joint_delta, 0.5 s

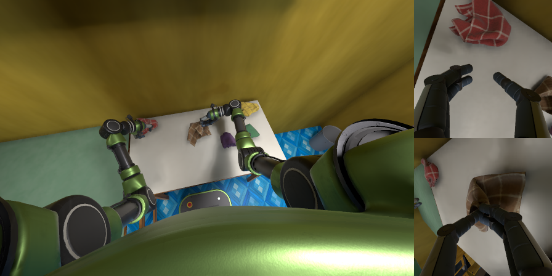R joints 6 20 65 78 -94 80, 594 -82 75, 6 63 -78, 5 -78 -62, 0, tips 0 -8 144, 12 2 146, -12 0 145. L joints 18 8 102 47 -90 97, 573 275 117, 29 -4 -96, 35 -93 14, 36, tips 0 27 146, 12 -26 146, -12 -26 147. Torso joints 647. Base. Head -11 63. Camera 96 -12 853, 44 -9 -89, -19 -98 0

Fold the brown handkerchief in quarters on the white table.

R526512437510494443500t500522487i500482490m500486492 L500500500500500500501t500500500i500499500m500500500 B500500500 E500500
